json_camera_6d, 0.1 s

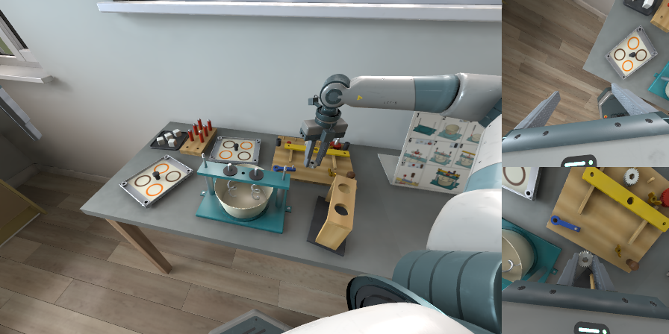R 224 -17 670, 0 72 70, 99 -10 11, 33. L -592 -61 430, 0 72 69, 93 -26 27, 128. Base. Head -22 44. Camera 568, 0 -72 -70
{"right": {"position": [0.224, -0.017, 0.670], "rotation": [-0.147, -0.692, 0.707, 0.989, -0.101, 0.107], "gripper": 0.033}, "left": {"position": [-0.592, -0.061, 0.430], "rotation": [-0.376, -0.644, 0.666, 0.927, -0.260, 0.271], "gripper": 0.128}, "base": [0.000, 0.000, 0.000], "head": [-0.384, 0.767]}

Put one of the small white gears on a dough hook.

{"right": {"position": [0.168, -0.038, 0.628], "rotation": [-0.095, -0.689, 0.718, 0.995, -0.064, 0.071], "gripper": 0.022}, "left": {"position": [-0.593, -0.061, 0.430], "rotation": [-0.376, -0.644, 0.667, 0.927, -0.261, 0.270], "gripper": 0.128}, "base": [0.000, 0.000, 0.000], "head": [-0.381, 0.767]}
